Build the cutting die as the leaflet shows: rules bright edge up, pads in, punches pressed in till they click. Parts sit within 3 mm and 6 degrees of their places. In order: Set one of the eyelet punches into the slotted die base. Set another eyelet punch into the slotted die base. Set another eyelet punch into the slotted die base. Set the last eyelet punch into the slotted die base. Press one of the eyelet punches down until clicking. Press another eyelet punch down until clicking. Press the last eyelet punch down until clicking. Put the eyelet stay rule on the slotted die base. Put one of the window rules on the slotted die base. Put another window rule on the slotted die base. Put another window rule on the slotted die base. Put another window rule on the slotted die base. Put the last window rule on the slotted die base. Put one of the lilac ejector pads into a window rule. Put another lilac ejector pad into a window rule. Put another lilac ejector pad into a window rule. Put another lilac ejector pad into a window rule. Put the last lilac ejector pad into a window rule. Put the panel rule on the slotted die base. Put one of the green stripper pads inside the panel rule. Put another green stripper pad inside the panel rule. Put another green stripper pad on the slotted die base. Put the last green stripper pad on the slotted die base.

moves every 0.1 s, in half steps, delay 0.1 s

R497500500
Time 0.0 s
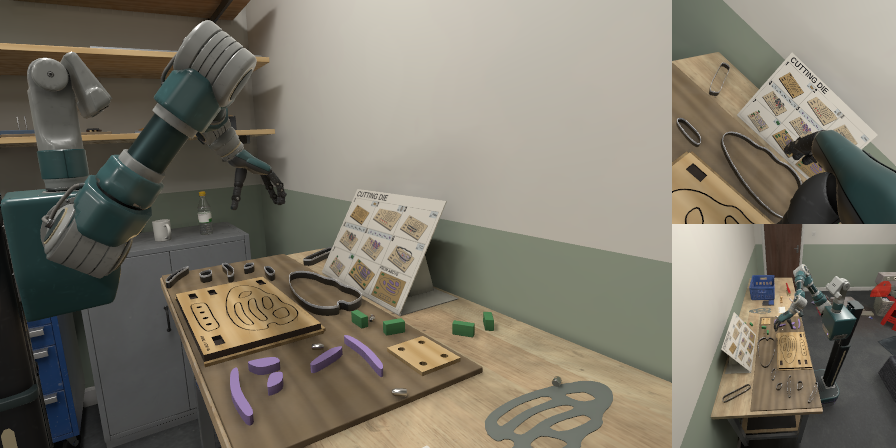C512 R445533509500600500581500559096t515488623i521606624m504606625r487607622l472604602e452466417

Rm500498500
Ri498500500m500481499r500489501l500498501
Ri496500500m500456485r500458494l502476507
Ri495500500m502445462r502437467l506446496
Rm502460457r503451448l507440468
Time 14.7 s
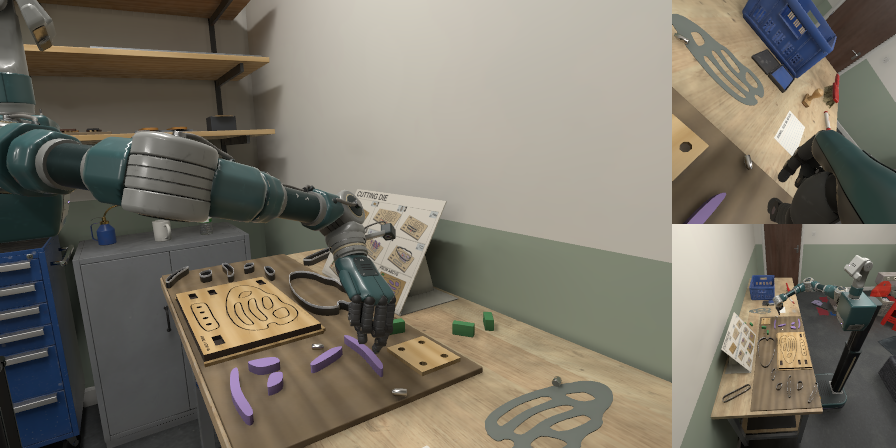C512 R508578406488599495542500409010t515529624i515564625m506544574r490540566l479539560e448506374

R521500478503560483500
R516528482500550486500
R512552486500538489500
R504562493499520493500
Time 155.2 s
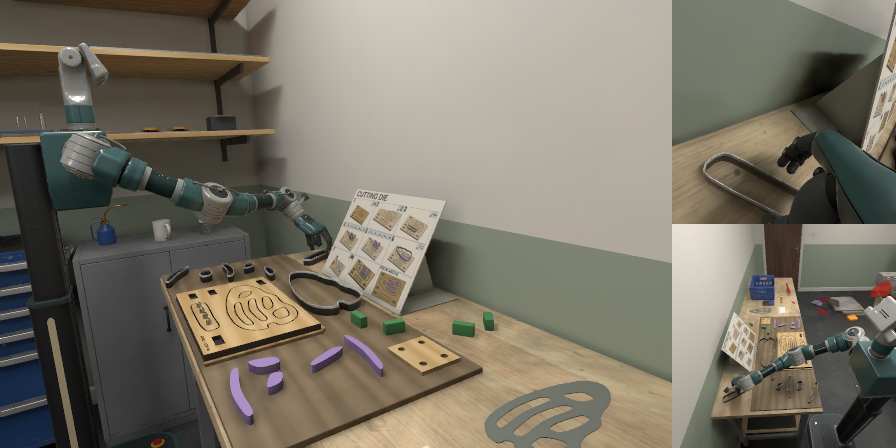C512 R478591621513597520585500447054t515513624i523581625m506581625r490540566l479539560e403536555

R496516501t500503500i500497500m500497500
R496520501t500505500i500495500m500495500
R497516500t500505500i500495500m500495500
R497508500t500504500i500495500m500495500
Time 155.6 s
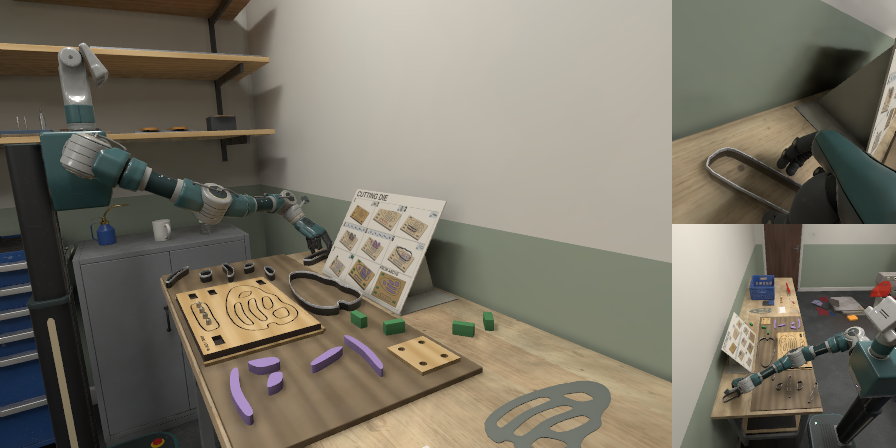C512 R479595621512597520585500447045t515516624i523577625m506577625r490540566l479539560e402537557

Rt500504500i500495500m500495500
Rt500504500i500495500m500495500
Rt500504500i500495500m500495500
Rt499500500i500499500m500495500
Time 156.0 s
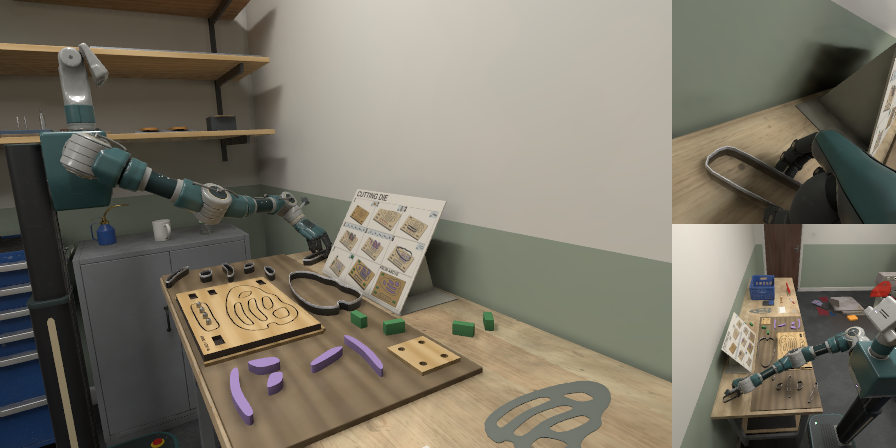C512 R479596621513597520585500447037t515519625i524571626m506571626r490540566l479539560e401537557

Rt500507499i500497499m500497499r500500499l500500499
Rt501517496i499493498m500494497r500500497l500500497
Rt502524494i499490498m499491496l501500497
Ri499490498m499490496r500500497
Rt502523494i499488497m499488496r500500497l501501497
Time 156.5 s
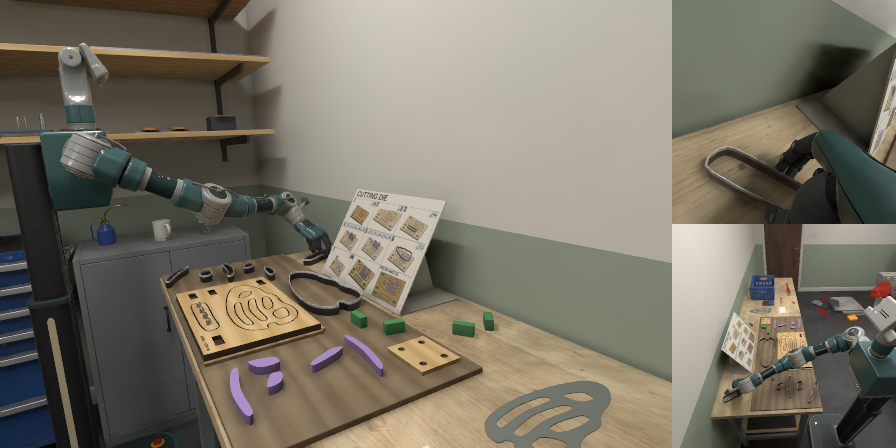C512 R479596621513597520585500447034t515522624i523571625m506571625r490540563l479539557e401537557

Rr500500497
Rr500500497l500500498
R496496498r500500497l500500498
hold
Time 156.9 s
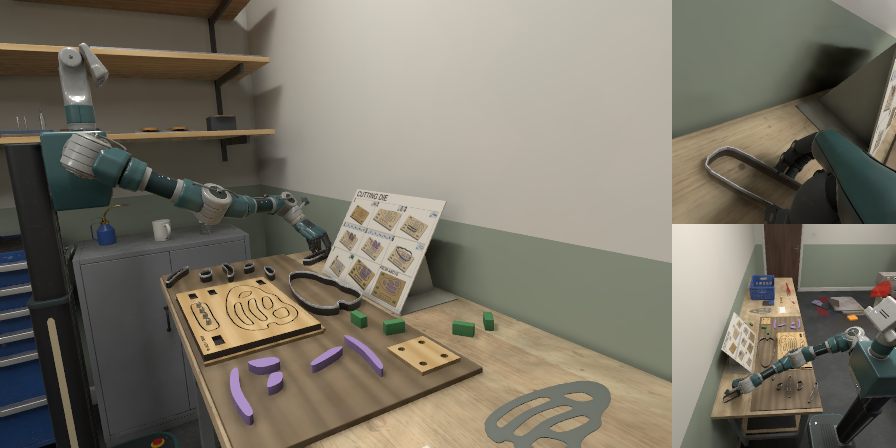C512 R479596621513597520585500447034t515522624i524570625m506570625r490540560l479540554e401537556

R496496498i499489498r500501497l500501498
hold
hold
R496466501r500501499l500501499
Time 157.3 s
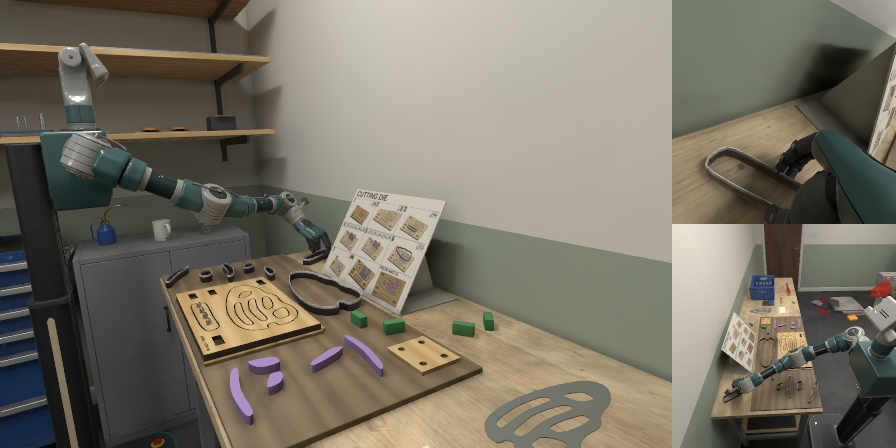C512 R479595621513597520585500447034t515522624i524570625m506570625r490541557l478541552e402537556

R496434501
R497402500
R496388498m500489497r499502499e526462484
R496386501e524456491
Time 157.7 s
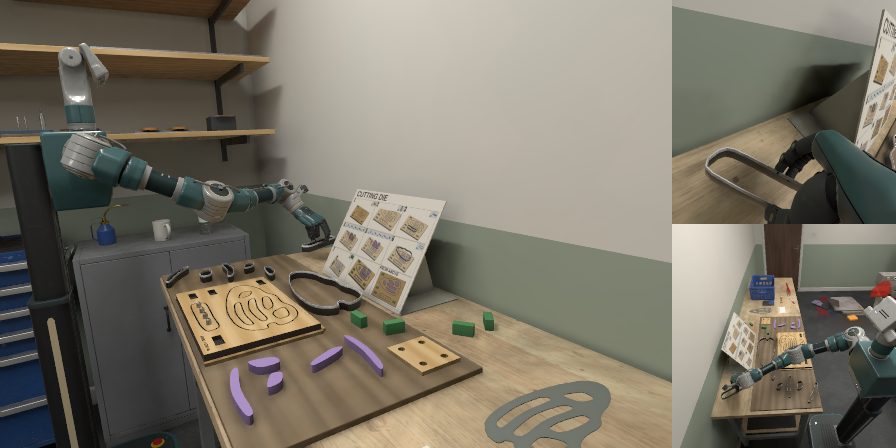C512 R478577620513597521585500447034t515522624i524570625m506570625r490542556l478542551e406533552

R496404501e518460499
R496442501
hold
hold
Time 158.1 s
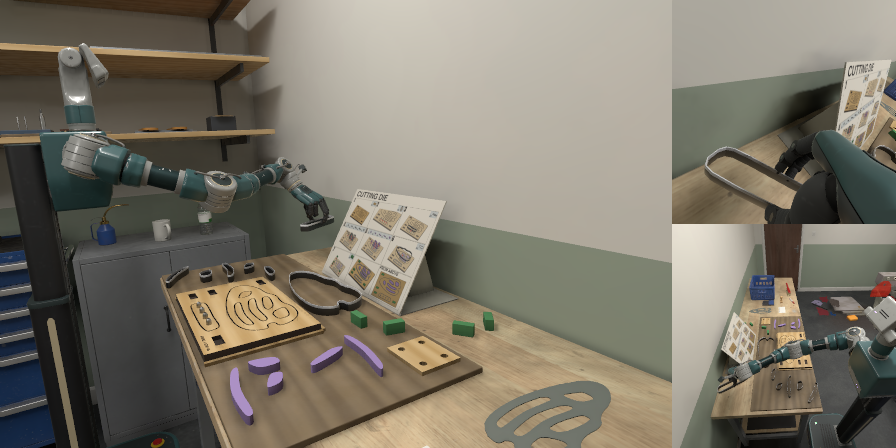C512 R478564620513597520585500447034t515522624i524570625m506570626r490543556l478542551e408528551

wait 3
R496498501
hold
R497498503
hold
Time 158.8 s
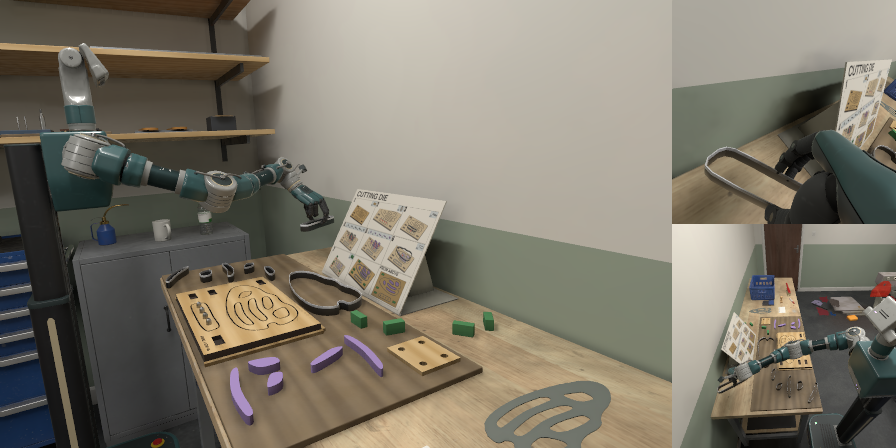C512 R478565621513597520585500447034t515522624i524570625m506570626r490543556l478542551e408528552

hold
hold
B499497500
B495491500
B488481500
